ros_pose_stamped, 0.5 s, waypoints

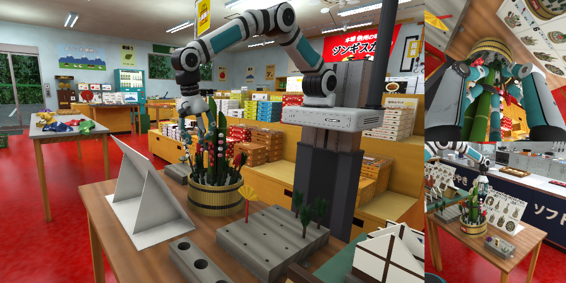R 660 -77 1031, -21 -7 -97, -20 -97 12, 49, tips 0 -32 147, 30 -10 147, 19 26 146, -19 26 147, -31 -10 147. Base. Camera 1084 579 1190, -58 -78 -22, -80 59 2
pose: {position: {x: 0.6601, y: -0.0767, z: 1.0314}, orientation: {x: 0.988, y: -0.105, z: -0.103, w: 0.049}}
gripper: {position: 0.0486}
thumb: {thumb_x: 0.0000, thumb_y: -0.0320, thumb_z: 0.1466}
index: {index_x: 0.0301, index_y: -0.0097, index_z: 0.1469}
middle: {middle_x: 0.0191, middle_y: 0.0264, middle_z: 0.1465}
ring: {ring_x: -0.0189, ring_y: 0.0263, ring_z: 0.1468}
little: {little_x: -0.0309, little_y: -0.0100, little_z: 0.1465}
base: {forward: 0.0000, left: 0.0000, turn_left: 0.000}

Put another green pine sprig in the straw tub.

pose: {position: {x: 0.6143, y: -0.0021, z: 1.0604}, orientation: {x: 0.982, y: -0.171, z: -0.069, w: 0.037}}
gripper: {position: 0.0531}
thumb: {thumb_x: 0.0000, thumb_y: -0.0350, thumb_z: 0.1466}
index: {index_x: 0.0331, index_y: -0.0106, index_z: 0.1469}
middle: {middle_x: 0.0201, middle_y: 0.0280, middle_z: 0.1464}
ring: {ring_x: -0.0209, ring_y: 0.0283, ring_z: 0.1468}
little: {little_x: -0.0329, little_y: -0.0110, little_z: 0.1465}
base: {forward: -0.0004, left: 0.0004, turn_left: 0.000}
